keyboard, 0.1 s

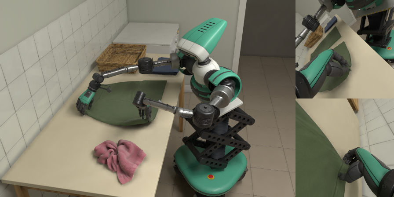R -428 1030 1587, -27 95 15, -47 0 -88, 43, tips 15 16 125, 21 78 125, 4 70 126, -13 71 122, -28 73 109. L -38 977 1404, 0 100 3, -21 3 -98, 0, tips 16 -41 124, 22 -55 127, 8 -54 126, -13 -48 122, -27 -49 110. Base. Camera 1046, -2 52 86, 100 4 0

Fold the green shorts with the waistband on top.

R> w1 x10 thumb 0 1 0 index 0 -2 1 ring 0 -2 0 little 0 -1 0
